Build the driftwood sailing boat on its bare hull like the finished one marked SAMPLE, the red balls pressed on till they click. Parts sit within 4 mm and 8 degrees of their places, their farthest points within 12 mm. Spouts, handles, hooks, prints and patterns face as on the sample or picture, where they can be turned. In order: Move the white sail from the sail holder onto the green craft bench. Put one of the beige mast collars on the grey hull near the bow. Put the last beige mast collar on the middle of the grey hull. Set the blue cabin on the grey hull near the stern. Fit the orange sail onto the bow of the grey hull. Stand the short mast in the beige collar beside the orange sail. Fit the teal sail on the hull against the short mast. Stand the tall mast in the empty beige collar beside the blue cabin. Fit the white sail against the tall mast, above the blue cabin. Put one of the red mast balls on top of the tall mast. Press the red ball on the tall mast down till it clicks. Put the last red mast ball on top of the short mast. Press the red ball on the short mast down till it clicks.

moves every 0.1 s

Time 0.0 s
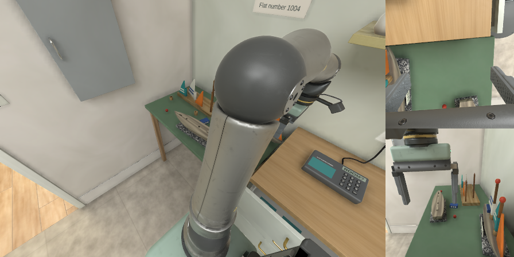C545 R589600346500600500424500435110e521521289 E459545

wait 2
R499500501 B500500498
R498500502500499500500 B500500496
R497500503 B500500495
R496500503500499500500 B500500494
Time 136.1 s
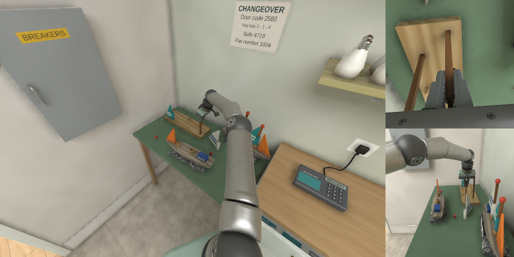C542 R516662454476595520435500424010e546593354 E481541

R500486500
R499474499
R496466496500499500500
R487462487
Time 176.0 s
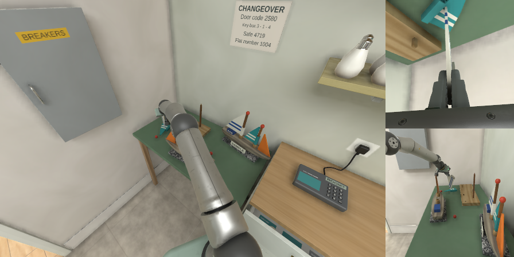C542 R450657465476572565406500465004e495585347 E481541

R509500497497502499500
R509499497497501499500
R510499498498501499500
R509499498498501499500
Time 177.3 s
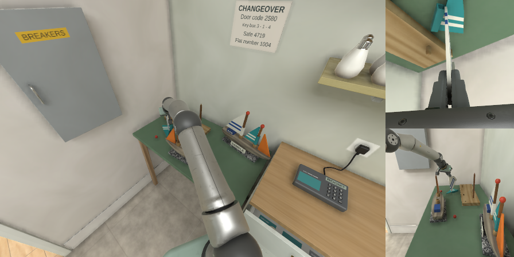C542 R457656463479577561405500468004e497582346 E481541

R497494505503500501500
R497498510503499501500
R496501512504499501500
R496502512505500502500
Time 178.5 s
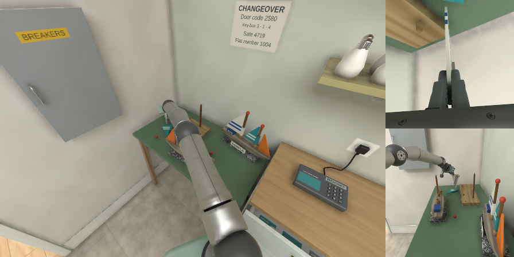C542 R452656477474564573406500467004e497598352 E481541

R500510500
R499507498
R500503496
R500501493
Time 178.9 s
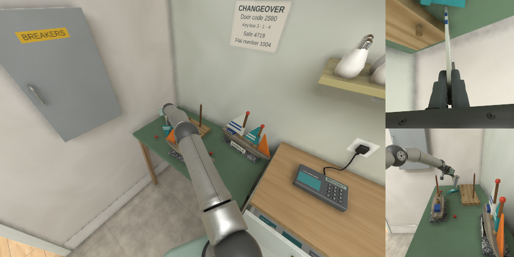C542 R452660476474562574406500467004e497598351 E481541

R500499492498500500500
R500499492497500499500
R500499492497500499500
R500499492497500499500
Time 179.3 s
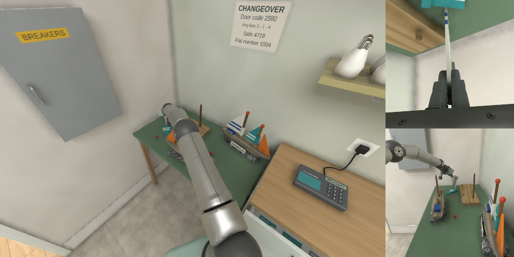C542 R452660473474564572406500467004e496593350 E481541

R501499493497500499500
R502499492497500499500
R502499492497500499500
R502498493498500499500
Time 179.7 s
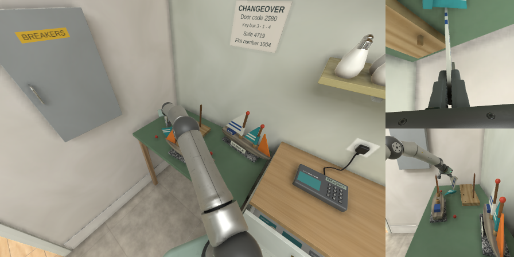C542 R453660470475568569406500467004e496589349 E481541

R502499493498500499500
R502500493497500499500
R502499494497500499500
R502499495
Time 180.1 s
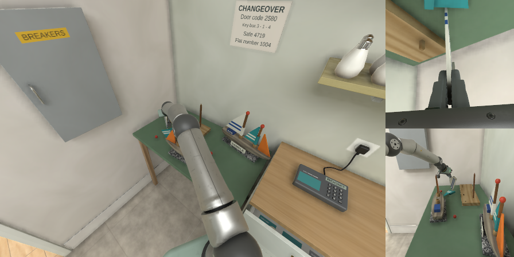C542 R453659467476571566406500467004e496586348 E481541

R502500497499500500500
hold
hold
hold
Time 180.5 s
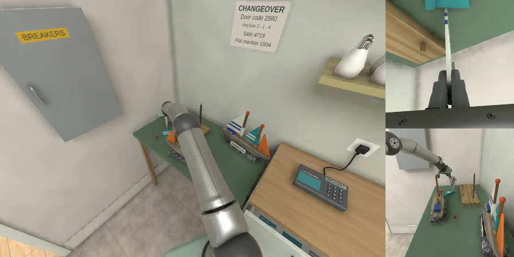C542 R454659466477572566406500467004e497585348 E481541

R499500500498496499500
R499499500496493498500
R501499501496493498500
R500499500496492498500
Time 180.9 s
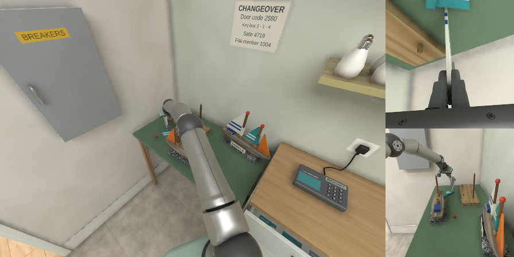C542 R454659466474575561408500461004e500588350 E481541

R499499499496492498500
R499499499496492498500
R498497499496493498500
R498496500497493499500
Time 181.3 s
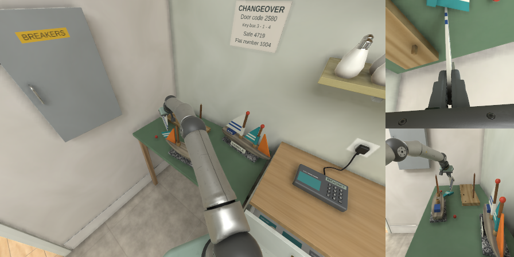C542 R453658465469580552414500449004e503593352 E481541

R499493500498494499500
R500492499499495499500
R500493496499495499500
R501496493499495499500
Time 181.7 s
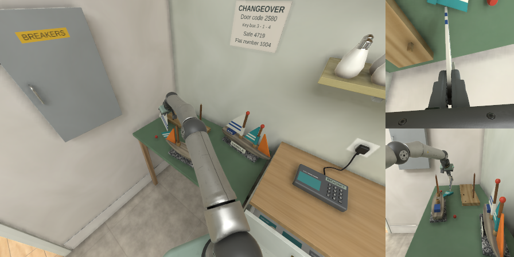C542 R453655465466582547419500441004e504595353 E481541

R502499490498494499500
R502500488497494498500
R503500487497494497500
R503501486497494497500
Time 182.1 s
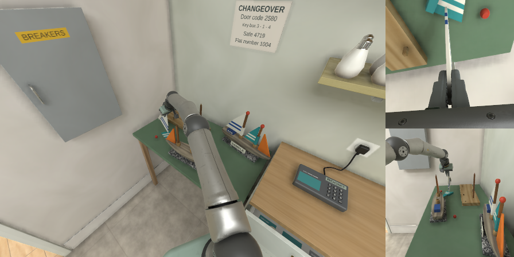C542 R454655460465584541425500434004e506590352 E481541

R503502488497495498500
R504502490497496498500
R507502494498498498500
R511501498
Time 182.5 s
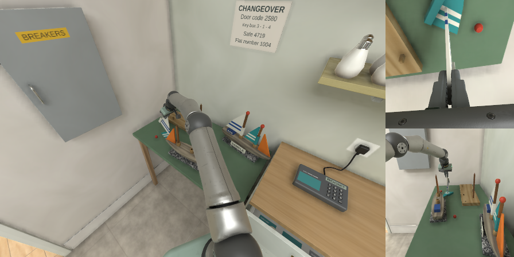C542 R456656455465587535429500430004e508587352 E481541

R513501501
R513499502
R512500503501500501500
R512500504
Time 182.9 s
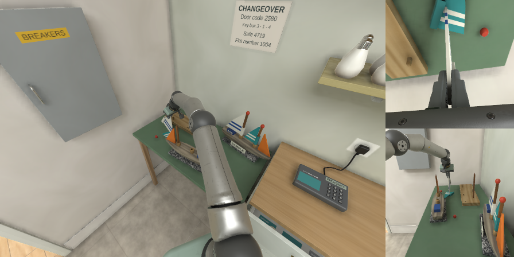C542 R461656456465587535429500430004e512585352 E481541

R512500504
R511500504
R511500505501500501500
R511499506
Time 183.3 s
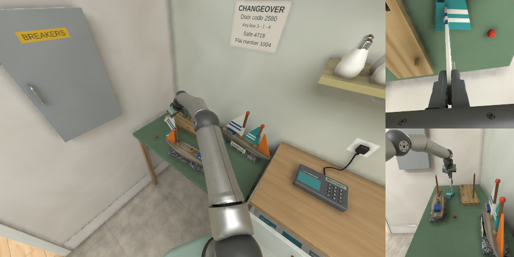C542 R466656458464586536429500430004e515586353 E481541

R511499506
R510500506501500501500
R509500506
R507499506
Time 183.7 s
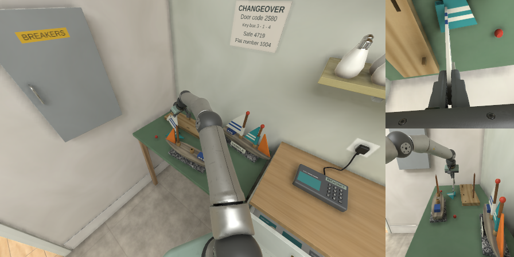C542 R471656461463585537429500430004e518588354 E481541

hold
R501501501
hold
hold
hold
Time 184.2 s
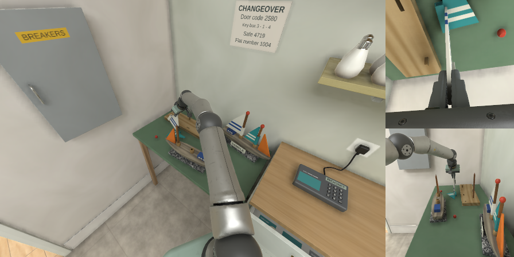C542 R472656462463585537429500430004e518589354 E481541

R498494499499500499500
R498489498498500497500
R503489495496499496500
R511491493495498495500
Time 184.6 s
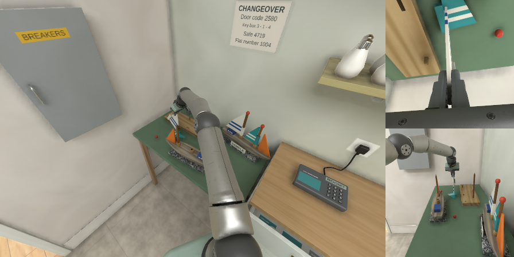C542 R472653460466588534429500429004e516589354 E481541

R520493489494497494500
R525496486493496493500
R530500484492496492500
R532504483492496491500
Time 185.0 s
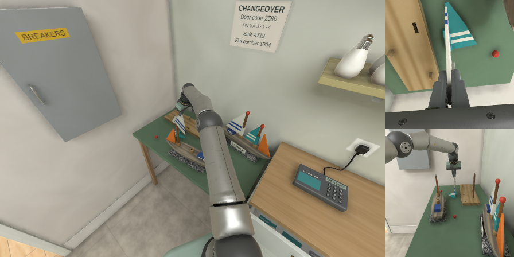C542 R483651455474594523433500426004e518587353 E481541

R532505482492496491500
R532506482492496491500
R532507481493496491500
R532507480493496491500
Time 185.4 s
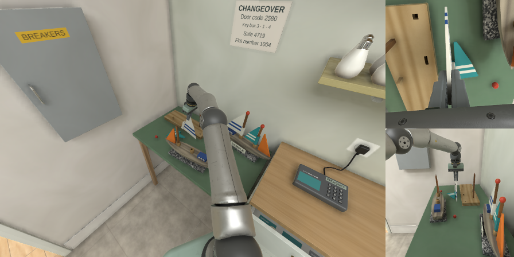C542 R497654446487599510438500422004e522582352 E481541

R534509480494497491500
R535511482495497493500
R536510482495497494500
R535510482495496494500
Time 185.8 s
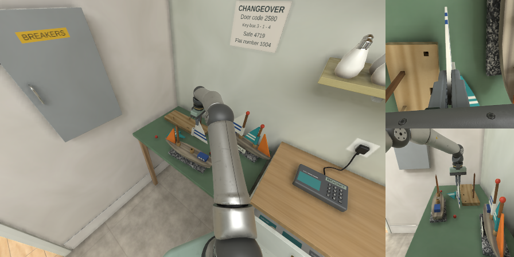C542 R511658439497600502442500419004e526577350 E481541

R533511482496496494500
R532511484497497494500
R529512487497498496500
R524513490498499497500
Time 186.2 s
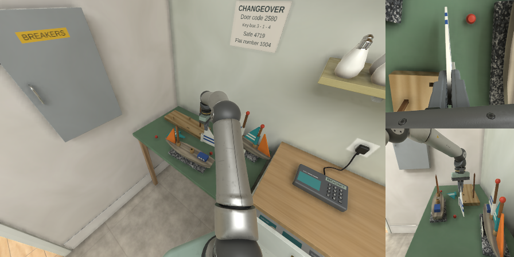C542 R527664431506600496446500416004e531573349 E481541

R515511494
R508508497
hold
R501501500
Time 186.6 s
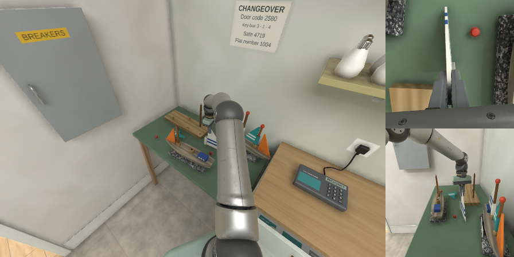C542 R532667429507600495446500416004e532573348 E481541

hold
hold
R499503500499500500500
R499505501499500499500
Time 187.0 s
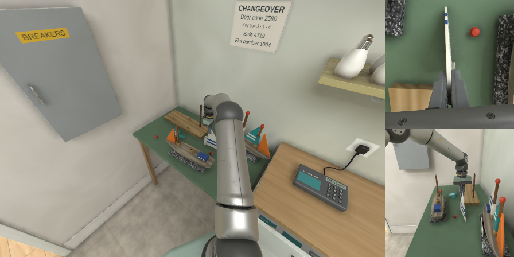C542 R532668429507600495446500416004e532574349 E481541

R499505501
R500504500
R501503499
hold
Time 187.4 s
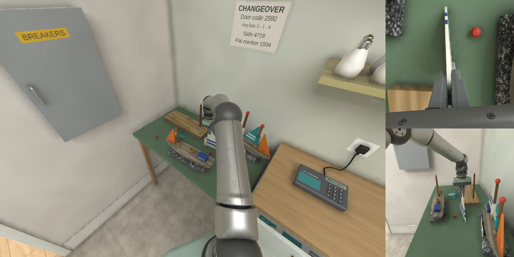C542 R532670429508600495446500416004e532575349 E481541

hold
hold
R500501500500500501528
hold
R500501500500500500500
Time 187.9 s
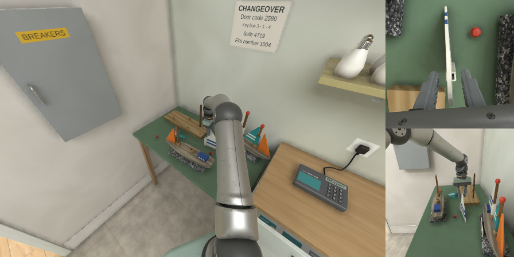C542 R532670429508600495446500416032e532575349 E481541

hold
hold
hold
R500498500500500500506
R500493500
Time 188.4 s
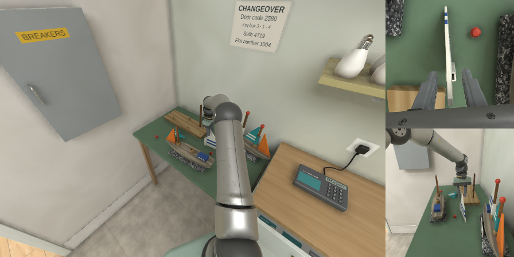C542 R532670429508600495446500416034e532575349 E481541

R500487500
R500475500
R500463500500501500500
R499454499499508499500
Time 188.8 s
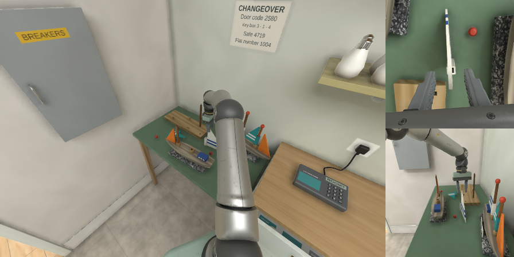C542 R532659429508600495446500416038e532570347 E481541

R496449497498517497500
R492449493496522496500
R488450490496525496500
R482453486495529496500
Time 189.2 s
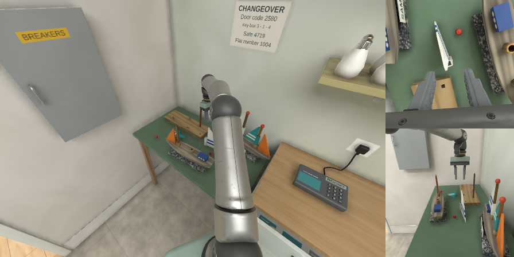C542 R528636426510599487422500437038e527565344 E481541

R475456483494531497500
R468464481493532497500
R463472480492534498500
R457483482492534499500
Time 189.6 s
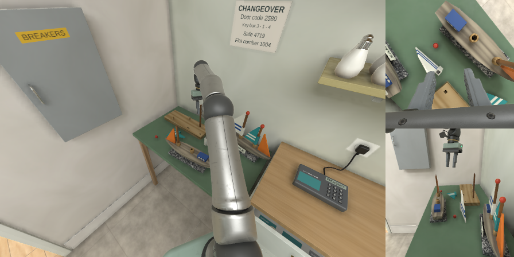C542 R517621419506597475403500476038e521565343 E481541

R455493486493534500500
R454504492493535501500
R455512499492535502500
R459521509493535503500
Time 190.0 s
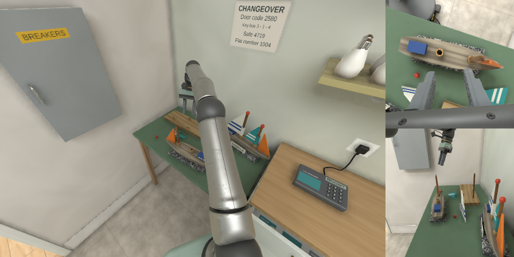C541 R494620414487593465406500535038e516569346 E481541

R464527515493535504500
R470529521494534505500
R476531527495535505500
R480533530496535506500
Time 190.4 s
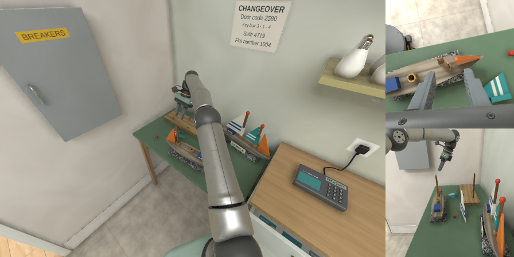C542 R480632423463588470437501578038e515582351 E481541

R484533533497535506500
R488534536498535507500
R491536538499535507500
R494538539500535507500
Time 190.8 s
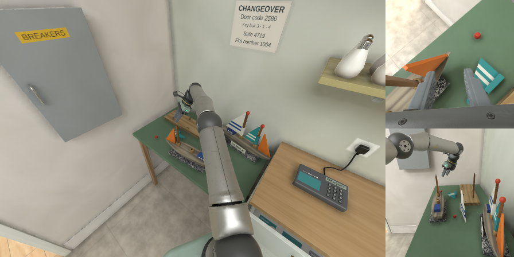C542 R474647438444582491485501599038e518589354 E481541

R497540540501534507500
R501541539502532506500
R503543537503530506500
R503544532503527505500
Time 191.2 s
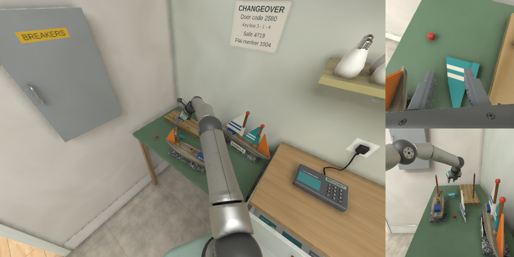C542 R473665455438576521533501594038e519596356 E481541

R504544525503523503500
R504539516503518502500
R504532509503512501500
R503523504502506501500
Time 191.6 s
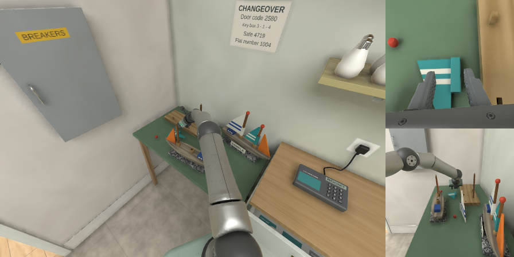C542 R474681462443573538556501583038e519603357 E481541

R501514501
R501506501
R500501501
hold
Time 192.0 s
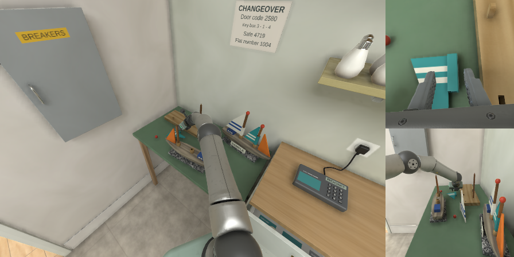C542 R474686463443572541559500581038e519605358 E481541

hold
R499504501501501499494
R497508503503502498500
R493513506505503497500
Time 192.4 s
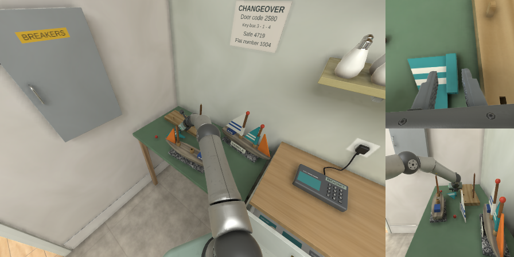C542 R473688464446572544560497580032e518606358 E481541

R492515508506503497500
R494515506504502498500
R498513502
R500511500
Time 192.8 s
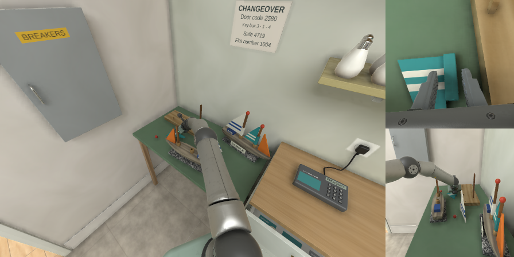C542 R471695465449571549562491578032e516611358 E481541

R500507500
hold
R500501500
hold
hold
R500501500500500500468
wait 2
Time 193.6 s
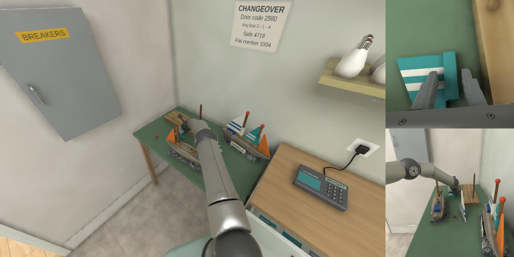C542 R471696465448571549562492578032e516613358 E481541

hold
hold
hold
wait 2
R500496500
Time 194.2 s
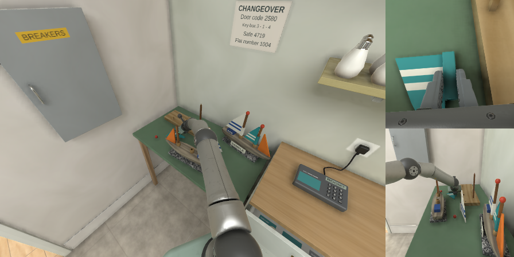C542 R471696466449571549562492578018e516613358 E481541

R501489499
R502479499
R503475498
R502480498
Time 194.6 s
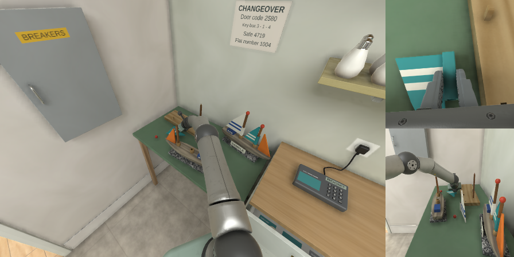C542 R472688465449571549562491578018e517605357 E481541

R501487499
hold
R501498500
hold
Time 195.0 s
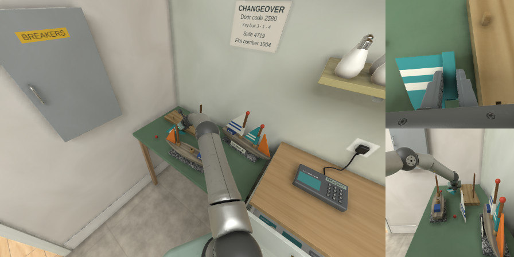C542 R473685464449571549562492578018e517602357 E481541

hold
R500495500502499498500
R501487499505497495500
R502476497508494490500
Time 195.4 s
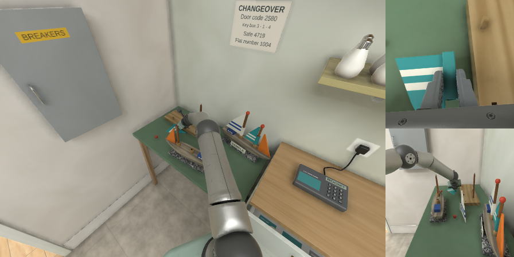C542 R473682464450571550560486579018e517598356 E481541

R503468496510491485500
R504463493512490482500
R504460492512489481500
R505458491512488479500
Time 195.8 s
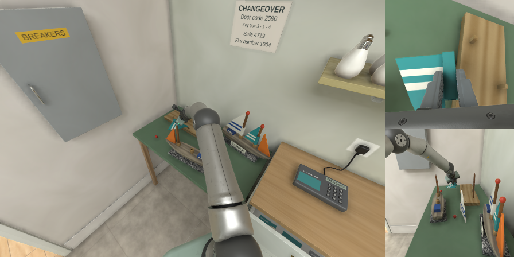C542 R474669462459573556544462582018e514581351 E481541

R504458490511488478500
R504458488510488477500
R504458487510488475500
R504460484509488474500
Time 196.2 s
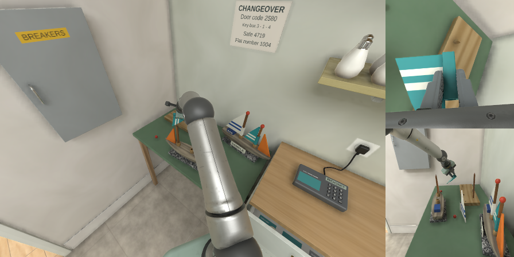C542 R476647456476574563506437577018e505564340 E481541

R504461482507488474500
R504464480506488474500
R503466478505489473500
R503469476503490472500
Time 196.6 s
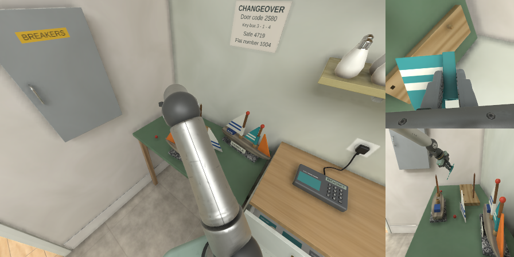C542 R478633449491574567470434569018e493553325 E481541

R502472473502490472500
R502476471500491472500
R502481468498493473500
R500487464496494473500
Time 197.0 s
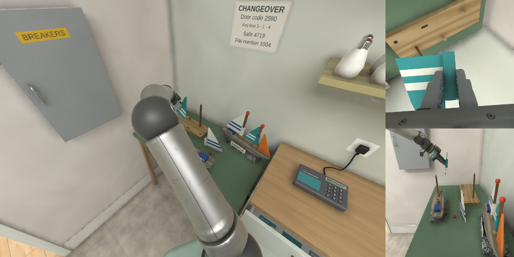C542 R479621436512572568436453561018e481548310 E481541

R500493461493494474500
R498500461492495476500
R498506464492497480500
R496513471493499485500
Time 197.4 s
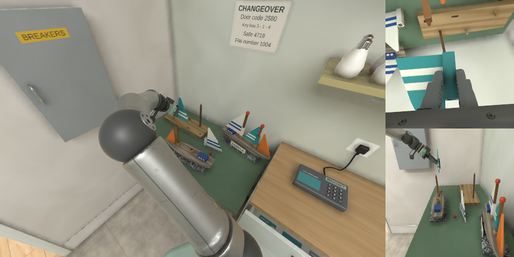C542 R479619418534570562418490557018e471548297 E481541

R496518480495500491500
R498517490497500495500
R499512496
hold
